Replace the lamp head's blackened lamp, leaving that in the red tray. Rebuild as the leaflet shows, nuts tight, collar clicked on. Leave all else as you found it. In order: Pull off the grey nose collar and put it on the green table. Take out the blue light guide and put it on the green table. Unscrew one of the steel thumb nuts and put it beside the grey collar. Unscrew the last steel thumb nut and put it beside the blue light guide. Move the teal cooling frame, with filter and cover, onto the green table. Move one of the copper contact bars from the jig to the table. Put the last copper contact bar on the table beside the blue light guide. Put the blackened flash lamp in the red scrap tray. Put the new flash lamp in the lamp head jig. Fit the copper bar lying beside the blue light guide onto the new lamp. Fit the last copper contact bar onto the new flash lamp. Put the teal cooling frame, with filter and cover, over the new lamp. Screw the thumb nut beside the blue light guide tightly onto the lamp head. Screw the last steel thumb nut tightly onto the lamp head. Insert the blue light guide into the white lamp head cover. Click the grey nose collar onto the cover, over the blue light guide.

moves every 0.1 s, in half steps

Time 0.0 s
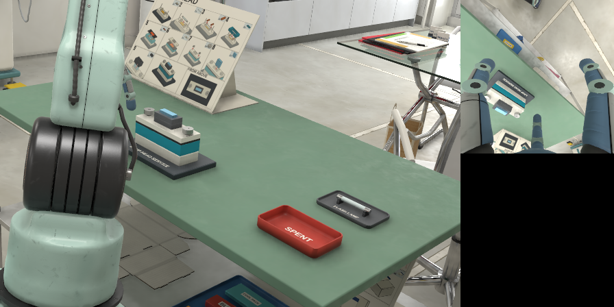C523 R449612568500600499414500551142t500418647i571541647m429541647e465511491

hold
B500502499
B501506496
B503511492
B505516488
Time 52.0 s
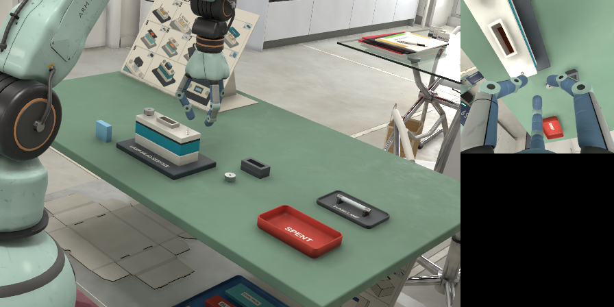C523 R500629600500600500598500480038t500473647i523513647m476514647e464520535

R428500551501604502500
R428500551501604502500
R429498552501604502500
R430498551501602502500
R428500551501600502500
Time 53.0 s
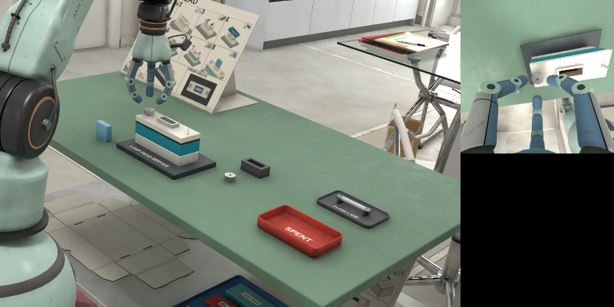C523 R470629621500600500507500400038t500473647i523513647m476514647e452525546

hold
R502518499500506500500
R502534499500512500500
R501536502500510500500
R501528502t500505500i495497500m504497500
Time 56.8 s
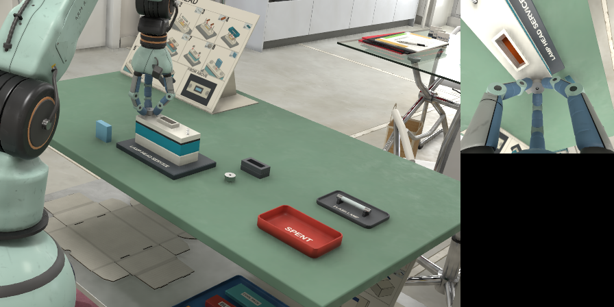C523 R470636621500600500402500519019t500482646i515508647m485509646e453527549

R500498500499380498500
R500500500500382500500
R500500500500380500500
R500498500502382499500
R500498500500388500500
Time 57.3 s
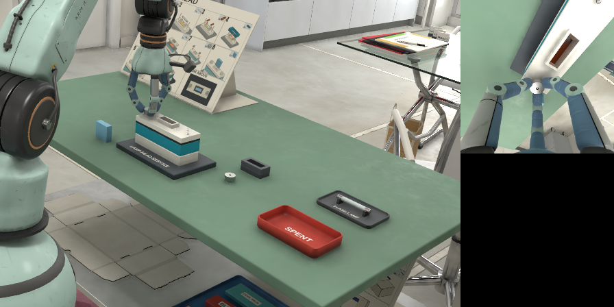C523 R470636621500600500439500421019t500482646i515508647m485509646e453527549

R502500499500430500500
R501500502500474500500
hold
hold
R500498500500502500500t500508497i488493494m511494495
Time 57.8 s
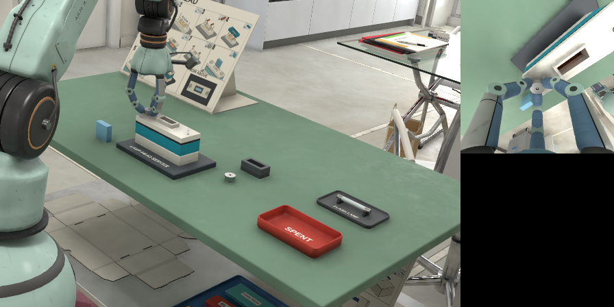C523 R470636621500600500457500410019t500482646i515508647m485509646e453528549

R500498500500512500500t500503499i496497498m504498498
R500500500500552500500t500499500i501501500m499501500
R500500500500596500500t500497500i503502500m497501500
R500500500500616500500t500495500i504503500m495501500
R500500500500620500500t500494500i505505500m494502500
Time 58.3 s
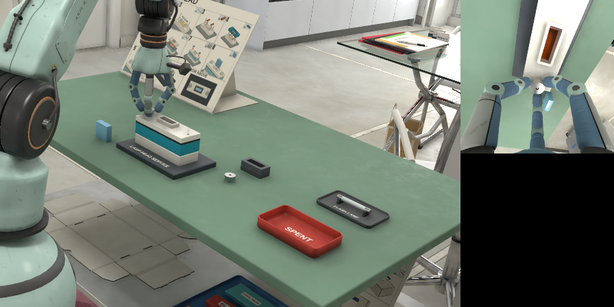C523 R470636621500600500408500460027t500478646i519510647m482511647e453527549

R500500500500618500500t500497500i504503500
R500500500500620500500i502502500m498501500
R500500500500620500500
R500500500501620502500
R500500500501620502500
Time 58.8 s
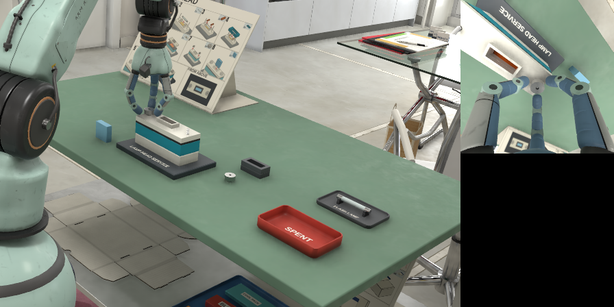C523 R470636621500600500424500566033t500476646i521512647m479512647e453527549

R500500500500618500500t500499500
R500500500500620500500
R500500500500620500500
R500500500500620500500
R500500500501620502500
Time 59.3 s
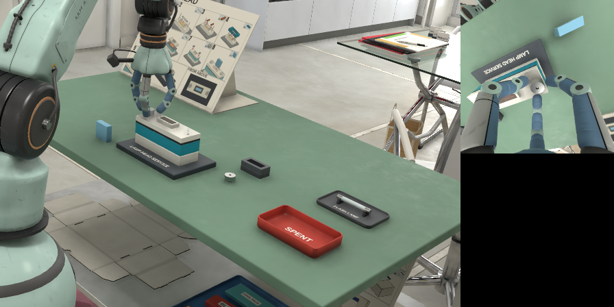C523 R470636621500600500527500596034t500475646i521512647m479512647e453527549

R500500500501618502500
R500500500500620500500
R500500500500618500500
R500500500501618502500
R500500500501620502500
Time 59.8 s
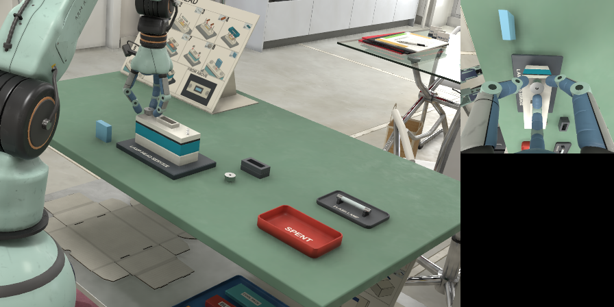C523 R470636621500600500598500517034t500475646i521512647m479512647e453527549

R500500500500620500500
R500500500500618500500
R500500500500618500500t500505500i495497500m505497500
R500500500500620500500
R500500500500614500500i495497500
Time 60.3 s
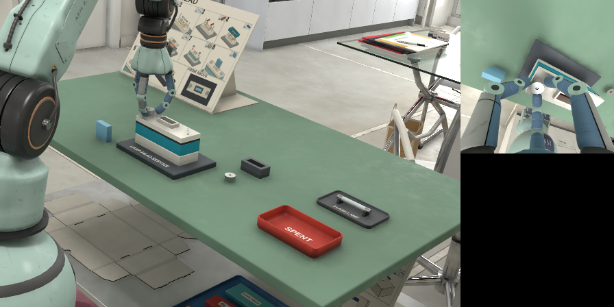C523 R470636621500600500559500419025t500479646i518510647m482510647e453527549

R500500500500570500500t500505500i495497499m505497499
R500500500500526500500i495497499m501500499
Rt500499500i495497500
Rt500503499i495498498m505497498
R500500500500490500500t500506497i492495495m510494496
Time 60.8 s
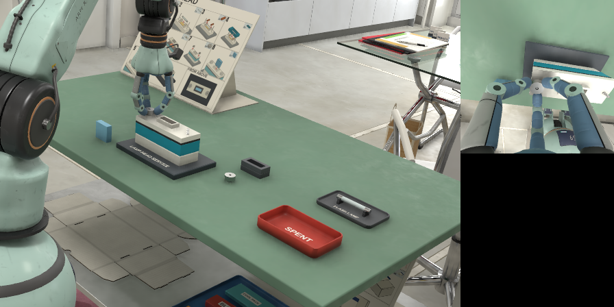C523 R470636621500600499540500409022t500480647i515509648m483510646e453527549

R500500500500452500500t500505498i495497497m507495498
R500500500500412500500t500505498i494496497m507496497
R500500500500394500500t500506497i492495496m509496496
R500500500500390500500t500507497i491494495m510496495
R500500500500390500500t500508497i490493495m511495495
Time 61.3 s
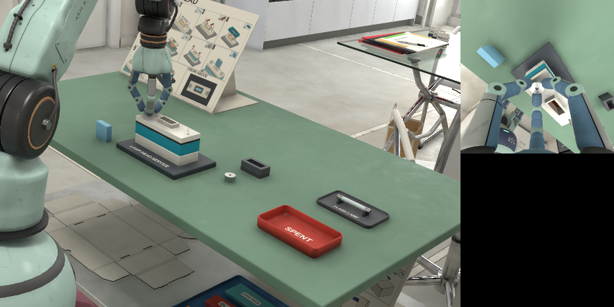C523 R470636621500600500592500462020t500482646i514509647m484508646e453527549

R500500500500390500500t500508496i489493493m512494494
R500500500500388500500t500509496i488492493m513494494
R500500500500390500500
R500500500500388500500
R500500500500390500500
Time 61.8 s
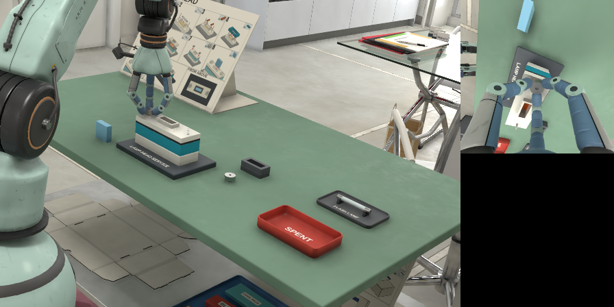C523 R470636621500600500572500569019t500482646i514509646m484508646e453527549

R500500500500390500500
R500500500499390498500
R500500500499388498500
R500500500500388500500
R502500499500390500500
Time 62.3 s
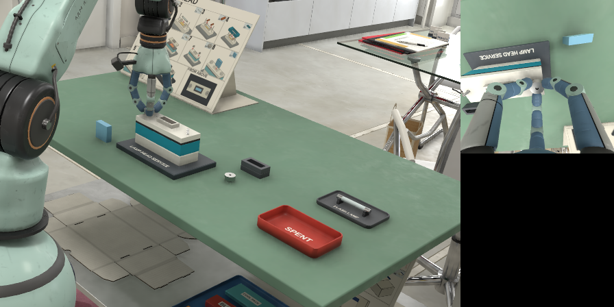C523 R470636621500600500477500597019t500482646i514509646m484508646e453527549

R502500499500388500500
R500500500499390498500
R500500500499390498500
R500500500500390500500
R501500502500388500500
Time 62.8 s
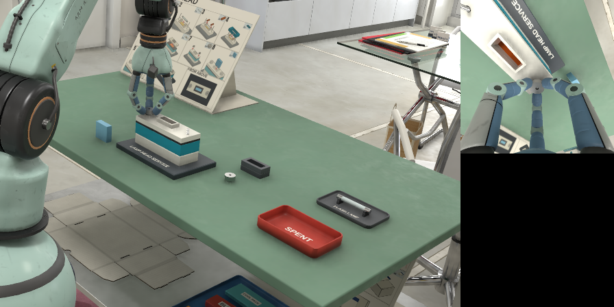C523 R470636621500600500405500530019t500482646i515509646m485508646e453527549

R501500502500388500500
R500500500500388500500i489491493m512495494
R500500500500390500500
R501500502500390497500
R501500502500390497500
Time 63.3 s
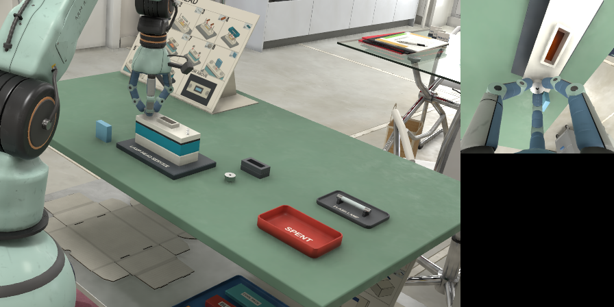C523 R470636621500600500426500432019t500483646i515508646m485509646e453527549

R500500500500396500500
R503500500500436500500
R503500500500476500500
hold
hold
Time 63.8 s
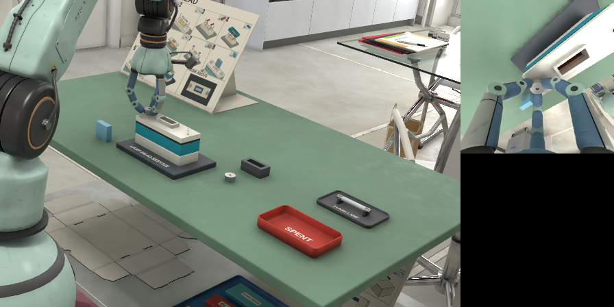C523 R470636621500600500458500409019t500483646i515508646m485509646e453527549

R500500500500504500500t500506497i491494495m509496496
R500500500500514500500t500502499i497498499m503498499
R501500502500554500500t500499500i501501500m499501500
R501500502500596500500t500497500i503502500m497502500
R500500500500616500500t500495500i504502500m496502500
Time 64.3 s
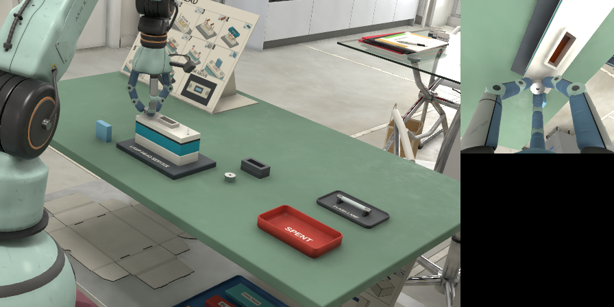C523 R471636621500600500419500441024t500480646i518509647m483511646e453527549

R500500500500618500500t500496500
R500500500500618500500
R500500500500620500500t500499500i502502500m498501500
R500500500500618500500t500499500
R500500500501618502500
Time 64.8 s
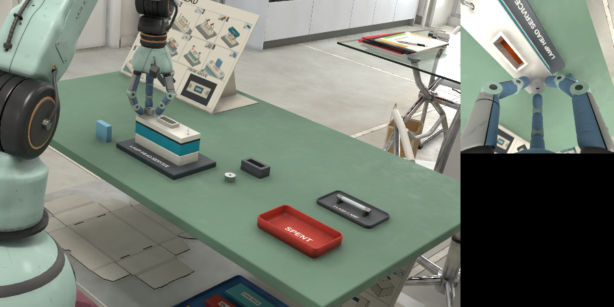C523 R470636621500600500411500546032t500477646i521512647m480512646e453527549

R500500500501618502500m499500500
R500500500500620500500
R500500500500620500500
R500500500500622500500t500499500
R500500500501618502500
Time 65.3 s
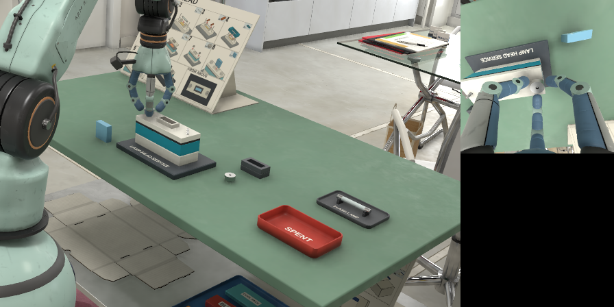C523 R470636621500600500504500600033t500476646i521512647m479512646e453527549

R500500500501618502500
R500500500500620500500
R500500500500620500500
R500500500501618502500
R500500500501620502500
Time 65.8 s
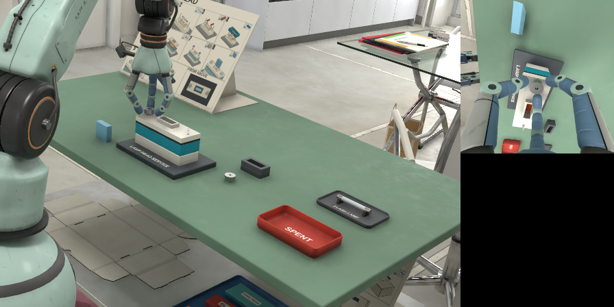C523 R470636621500600500592500540033t500475646i521512647m479512646e453527549

R500500500500618500500
R500500500500620500500
R500500500500618500500
R500500500500620500500t500504500i496497500m504498500
R500500500501618502500
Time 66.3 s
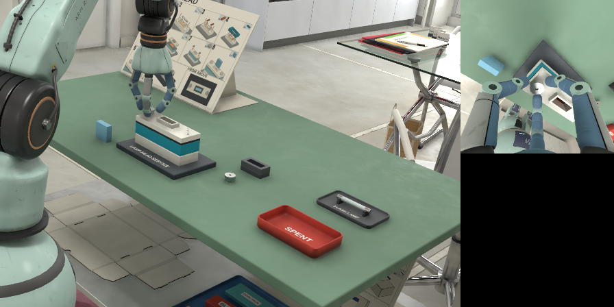C523 R470636621500600500575500434030t500477646i520511647m480512646e453528549

R500500500501612502500i496498500m504498500
R500500500500568500500t500504501i495498500m504497500
R500500500499524498500i495498500m504497500
Rt500504500i496497500m500499500
Rt500501499i499499499m501499499
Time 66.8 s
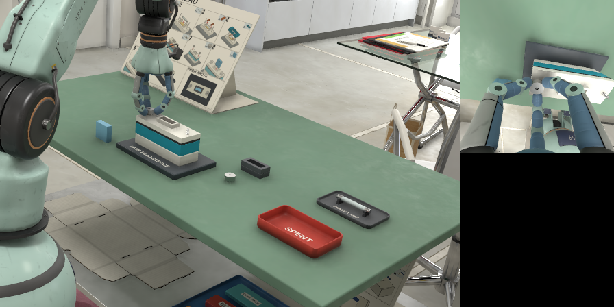C523 R471636621500600499541499409021t500482647i515509647m483510647e453528549

R500500500500492500500t500504498i494497497m506496497
R500500500500454500500t500507497i490495495m511493495
R500500500500412500500
R500500500500392500500t500507497i491493495
R498500501500388500500t500508497i491492495m511494495
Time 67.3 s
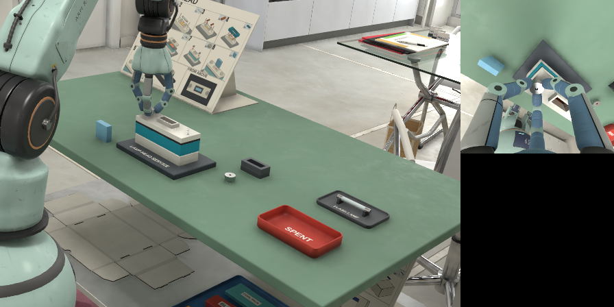C523 R471636621500600500588500453019t500482646i514509647m484509646e453528549

R500500500500390500500t500509496i489492494m512494494
R499500498500390500500t500510496m513494494
R499500498500390500500
R500500500500390500500
R500500500500392500500i488491493m512493494
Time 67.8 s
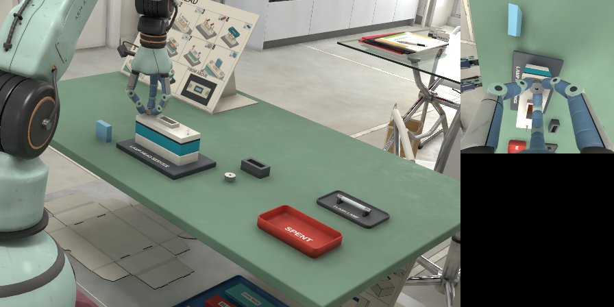C523 R470636621500600500585500552019t500483646i514509647m485509646e453527549

R500500500499390498500
R500500500499390498500
R502500499500390500500
R502500499500388500500
R502500499499388498500
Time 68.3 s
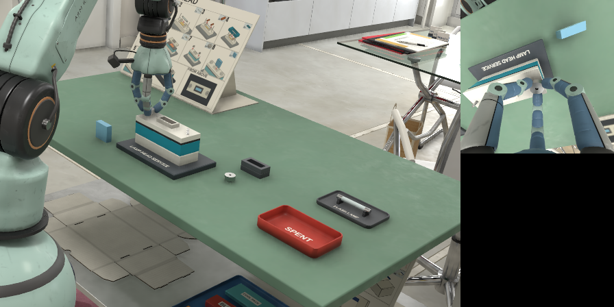C523 R470636621500600500498500600019t500483646i514509647m485509646e453527549

R500500500499388498500
R501500502500390500500
R503500500500388500500
R503500500500388500500
R501500502499388498500
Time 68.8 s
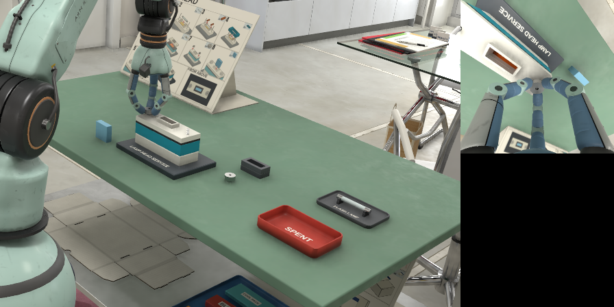C523 R470636621500600500412500548019t500483646i515509647m486510646e453527549

R501500502499392498500
R501500502500392500500
R501500502500388500500
R501500502502388499500
R501500502502390499500
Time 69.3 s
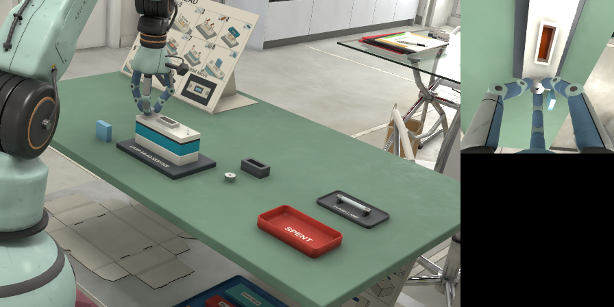C523 R470636621500600500414500449019t500483646i514509647m485510646e453527549

R501500502500392500500
R501500502500396500500
R500500503500434500500
R500500503500478500500
hold
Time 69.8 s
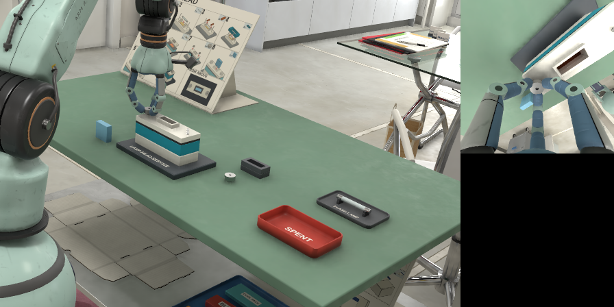C523 R470636621500600499457499410019t500483646i514509647m485510646e453527549

Ri488491493m511492494
Rt500507497i491493495m508494496
Rt500502499i497498499m503498499
R498500501500512500500t500499500i501501500m499501500
R500500500500554500500t500497500i503501500m497502500
R500500500500598500500t500495500i504502500m496502500
R500500500500618500500t500493500i506503500m494502500
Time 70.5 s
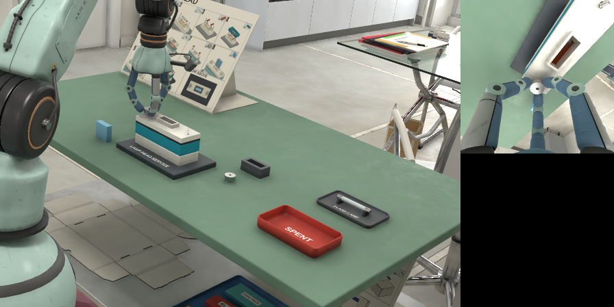C523 R470636621500600500427500432025t500480647i517510647m483512647e453527549

R500500500500620500500t500495500i504502500m496501500
R500500500500620500500t500498500
R500500500500620500500m499499500
R500500500500618500500
R500500500500618500500
